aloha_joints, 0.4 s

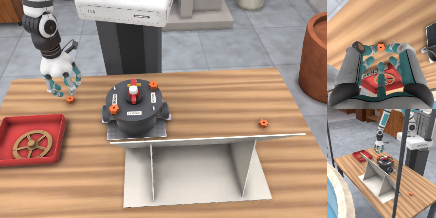R joints 17 24 138 1 18 -38, 387 -101 75, 0 1 -100, 94 34 0, 40, tips 0 -28 147, 27 -8 147, 17 23 146, -17 22 146, -26 -9 147. Torso joints 726. Camera 969 345 724, -64 -11 -76, -17 99 1
[0.305, 0.421, 2.406, 0.020, 0.315, -0.668, 0.25, 0.000, -0.028, 0.147, 0.027, -0.008, 0.147, 0.017, 0.023, 0.146, -0.017, 0.022, 0.146, -0.026, -0.009, 0.147, 0.726]

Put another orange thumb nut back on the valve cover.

[0.312, 0.456, 2.400, 0.019, 0.286, -0.758, 0.25, 0.000, -0.028, 0.147, 0.026, -0.008, 0.147, 0.017, 0.023, 0.146, -0.017, 0.022, 0.146, -0.026, -0.009, 0.147, 0.726]
